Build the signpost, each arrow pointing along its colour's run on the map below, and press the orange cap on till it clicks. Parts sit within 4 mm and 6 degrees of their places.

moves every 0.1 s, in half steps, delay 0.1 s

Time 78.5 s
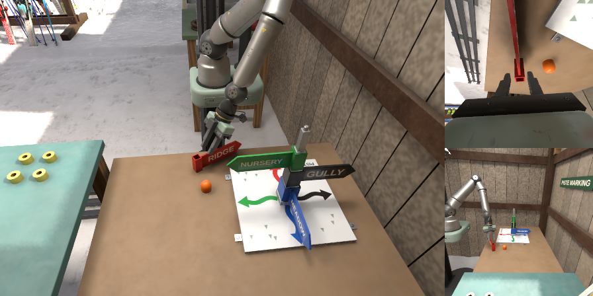C543 R487663423456585471555500416036e548537475

hold
hold
R496516498
R492534496
R492544494
R492546494
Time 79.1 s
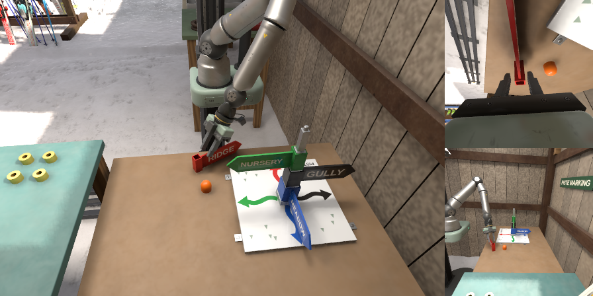C543 R486667422456585471555500416036e551542471

R492536496
R494524498
R496516498
R498510498
hold
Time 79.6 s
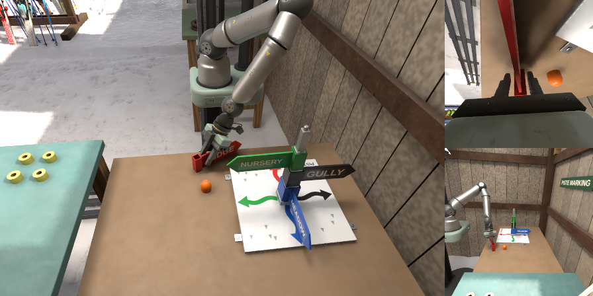C543 R484676421456585471555500416036e556553466

hold
R500500500500498500464
hold
hold
hold
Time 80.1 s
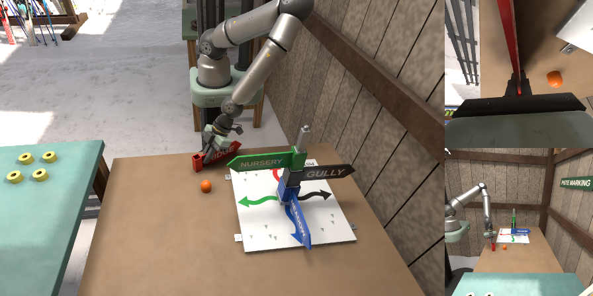C543 R484677421456585471555500417005e557554465

R500496500
R500474500
R502446498
R514414493500494500500
R529392488500486500500
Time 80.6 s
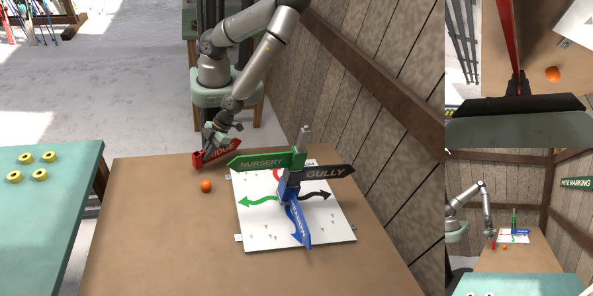C543 R485671421456585471555500417005e553547468

R545386481500476500500
R558388471500468500500
R568394464500464500500
R572398464500462500500
R576398463500462500500
